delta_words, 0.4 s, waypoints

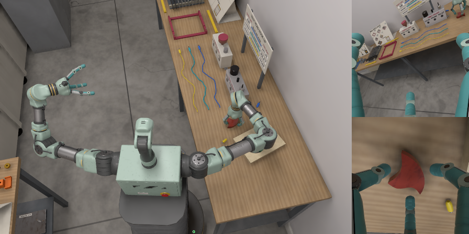R 276 1535 906, 0 100 0, -21 0 -98, 69, tips 0 -42 147, 37 21 146, -37 21 146. L -519 1139 929, 85 25 47, 47 7 -88, 142, tips 0 82 147, 71 -41 147, -71 -41 147. Base. Camera 1575, -4 85 52, 100 5 0

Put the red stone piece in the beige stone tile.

R down 17 away 1 close 15t500509500i494497500m507497500 L right 0 tipaway 0 B500500500
